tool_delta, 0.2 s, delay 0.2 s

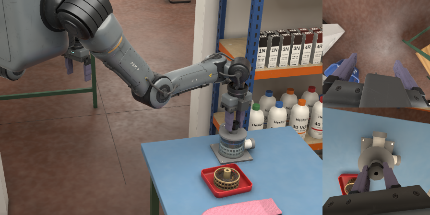R 265 859 1430, 0 100 0, 85 0 52, 34. L -327 866 1832, 0 100 0, 79 0 -61, 94. Base. Camera 975, 1 49 87, 100 -2 0

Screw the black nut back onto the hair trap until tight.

R501500500500500601491 L500500500 B500500500
